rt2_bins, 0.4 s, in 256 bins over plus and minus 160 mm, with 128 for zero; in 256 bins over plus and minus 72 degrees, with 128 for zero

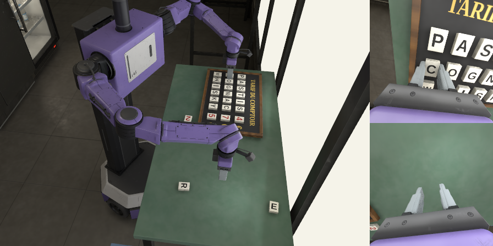R 639 -181 894, 0 0 -100, 40 -92 0, 41. L 356 437 850, 1 0 -100, 40 -91 0, 32. Base. Camera 896 -862 1896, -37 59 -72, 84 54 1

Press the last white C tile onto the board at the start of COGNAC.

0 128 128 128 128 128 128 144 128 129 124 128 128 128 195 128 128 128
